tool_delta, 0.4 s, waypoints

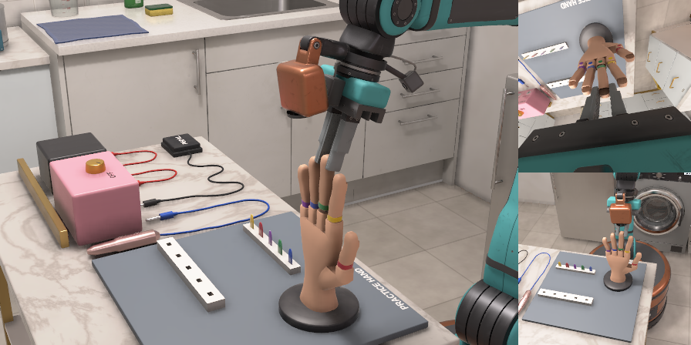R 94 405 967, -28 95 -14, 46 0 -89, 18. Camera 674, 0 40 92, 100 1 0

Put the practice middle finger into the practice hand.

R504500513500499500482
